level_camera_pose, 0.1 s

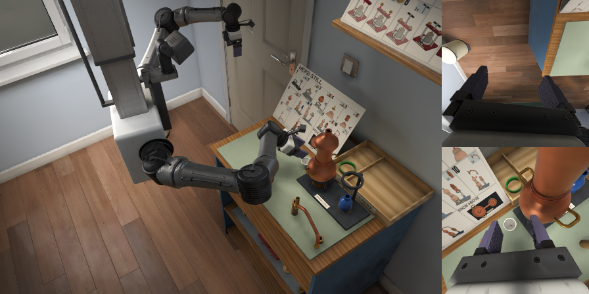R 243 1094 988, 77 63 3, 5 -1 -100, 53. L -12 925 1507, 0 100 0, 30 0 -95, 94. Base. Camera 2115, -6 73 68, 100 8 0
R561773497577563503505499400053 L497731627500600500530500405094 B500500500

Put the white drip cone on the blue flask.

R565783504579560494493500400053
